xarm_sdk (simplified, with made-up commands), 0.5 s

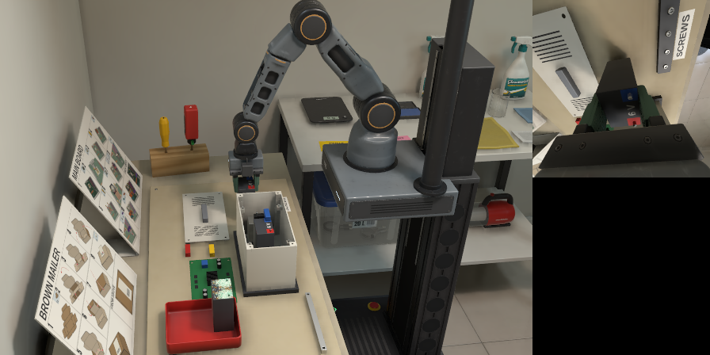R 423 -12 917, 0 0 -100, -100 0 0, 47. Base. Camera 595 1576 1920, -12 -84 -52, -99 13 2
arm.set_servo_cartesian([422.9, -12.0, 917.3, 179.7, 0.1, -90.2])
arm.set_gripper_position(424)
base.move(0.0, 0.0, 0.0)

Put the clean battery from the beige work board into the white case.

arm.set_servo_cartesian([422.3, -6.9, 1038.3, 180.0, 0.1, -90.2])
arm.set_gripper_position(334)
